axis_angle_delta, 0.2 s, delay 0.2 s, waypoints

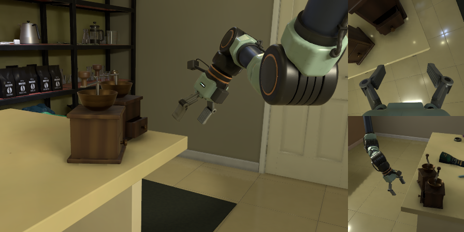R 395 412 68, -7 51 -86, 94 -25 -23, 96. Base. Camera -424 31 276, 87 45 -21, 47 -88 3

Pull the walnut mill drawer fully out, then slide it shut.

position: -1.0 2.9 -0.5; rotation: 0.47 -0.48 0.74 16.7
base: -0.1 0.0 0.0
